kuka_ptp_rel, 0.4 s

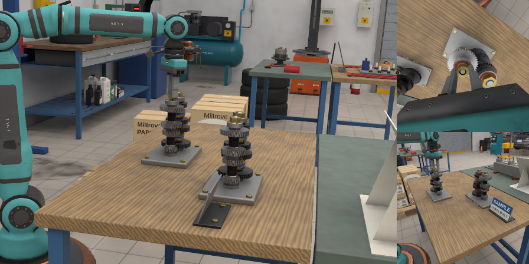R joints -26 -9 101 0 88 -15, 509 220 239, 0 0 -100, -65 76 0, 26. Base. Camera 983 -1557 536, -20 95 -23, 97 22 5

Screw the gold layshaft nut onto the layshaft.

PTP_REL {A1 0.07, A2 0.06, A3 -0.03, A4 -0.02, A5 0.16, A6 47.36}
GRIP(14.1)
